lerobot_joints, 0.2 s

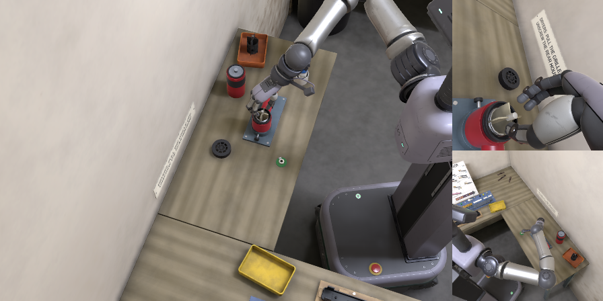R joints 124 76 53 127 -111 -48 40, 467 -182 116, 6 2 -100, 94 33 7, 27, tips 12 20 104, 20 59 105, 5 59 105, -8 34 53. Torso joints 713. Camera 627 664 1480, -3 -47 -88, -99 11 -3
{"j1.pos": 123.7, "j2.pos": 76.0, "j3.pos": 53.5, "j4.pos": 127.0, "j5.pos": -111.1, "j6.pos": -48.3, "j7.pos": 39.6, "grip.pos": 34, "thumb_x.pos": 12.5, "thumb_y.pos": 19.5, "thumb_z.pos": 104.1, "index_x.pos": 20.1, "index_y.pos": 59.0, "index_z.pos": 105.1, "middle_x.pos": 5.0, "middle_y.pos": 59.4, "middle_z.pos": 105.0, "ring_x.pos": -8.4, "ring_y.pos": 34.0, "ring_z.pos": 53.4, "t1.pos": 713.2}

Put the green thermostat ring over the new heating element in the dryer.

{"j1.pos": 126.2, "j2.pos": 76.3, "j3.pos": 54.7, "j4.pos": 127.2, "j5.pos": -107.5, "j6.pos": -50.7, "j7.pos": 37.9, "grip.pos": 34, "thumb_x.pos": 12.6, "thumb_y.pos": 19.1, "thumb_z.pos": 104.1, "index_x.pos": 20.2, "index_y.pos": 59.1, "index_z.pos": 105.1, "middle_x.pos": 5.0, "middle_y.pos": 58.9, "middle_z.pos": 105.0, "ring_x.pos": -8.4, "ring_y.pos": 34.0, "ring_z.pos": 55.4, "t1.pos": 713.2}
